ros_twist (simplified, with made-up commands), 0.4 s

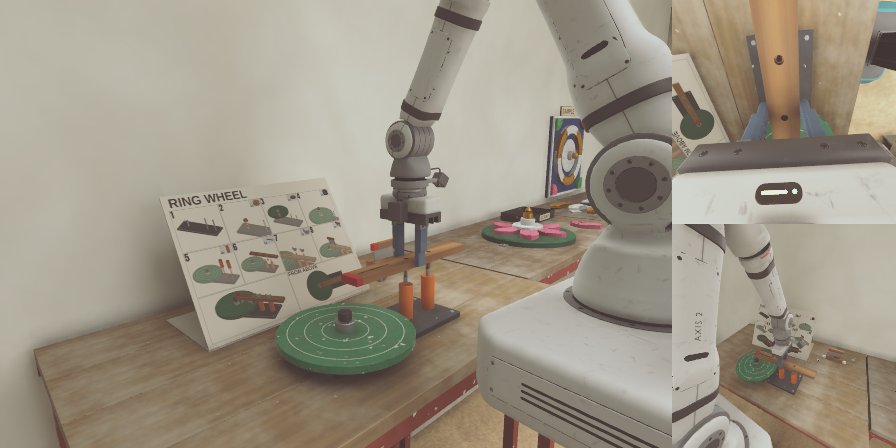R 430 33 133, 0 0 -100, -100 -9 0, 40. Base. Camera -136 612 370, 80 -57 -20, -59 -81 -3

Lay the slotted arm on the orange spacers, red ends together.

twist: {linear: {x: 0.000, y: -0.001, z: -0.035}, angular: {x: 0.00, y: 0.00, z: 0.00}}
gripper: {position: 0.000}
cmd_vel: {linear: {x: 0.000, y: 0.000}, angular: {z: 0.000}}
